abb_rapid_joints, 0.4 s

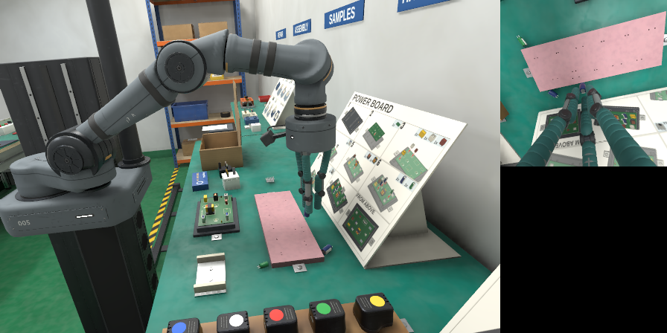R joints -59 -24 51 52 -27 92 -64, 202 613 66, 0 1 -100, -87 -49 0, 16. Torso joints 664. Base. Camera 775 440 396, -93 7 -36, 10 99 -7
MoveAbsJ [-58.7,-23.9,50.7,51.5,-27.3,92.4,-64.2], vmax, fine, tool0;
g_MoveTo 15.6;
Set_torso [664.5];
Set_base [0.0,0.0,0.0];

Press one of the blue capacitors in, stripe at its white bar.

MoveAbsJ [-51.6,-39.1,36.5,76.9,-25.2,78.6,-22.4], vmax, fine, tool0;
g_MoveTo 9.9;
